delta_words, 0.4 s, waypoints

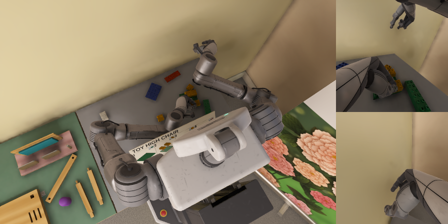R 206 1133 759, -41 73 55, 80 1 60, 26, tips 14 21 134, 16 80 135, 7 47 80, -11 43 71. L 188 1287 492, 65 74 17, 22 2 -97, 0, tips 17 -42 134, 18 -55 136, 7 -47 74, -11 -45 66. Base. Camera 1335, 3 94 33, 100 -4 0

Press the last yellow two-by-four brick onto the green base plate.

R right 0 tipaway 0 close 1t500500500i500500500m500500500r500500500 L down 9t501497499i500505498m500500501r500500500 B500500500
